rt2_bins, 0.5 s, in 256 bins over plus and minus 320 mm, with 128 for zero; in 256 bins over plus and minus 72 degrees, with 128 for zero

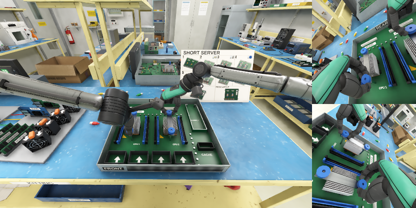R 553 -58 82, 0 -1 -100, 23 97 -2, 18, tips 15 29 124, 24 61 124, 6 63 125, -10 40 63, -21 39 57. L 449 103 81, -1 -1 -100, -96 -29 1, 18, tips 16 -31 124, 24 -64 126, 6 -63 125, -10 -40 62, -21 -40 56. Base. Camera 159 0 433, 79 0 -61, 0 -100 0

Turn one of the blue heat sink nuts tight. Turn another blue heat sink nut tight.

0 129 128 127 128 128 53 246 128 128 128 128 128 128 128 127 128 128 128 126 128 128 126 129 127 129 128 127 53 247 128 128 128 128 128 128 128 128 128 128 128 127 128 128 127 128 128 128
